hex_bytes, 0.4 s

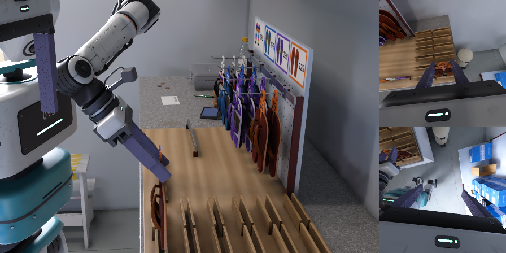R -231 228 611, 0 100 0, -28 0 -96, 128. L -50 427 866, 64 77 6, 10 0 -100, 49. Base. Camera 1572, 0 36 93, 100 -1 0

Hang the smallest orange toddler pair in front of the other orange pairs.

800800800800800800000A0245D8CE800800800A71800800800
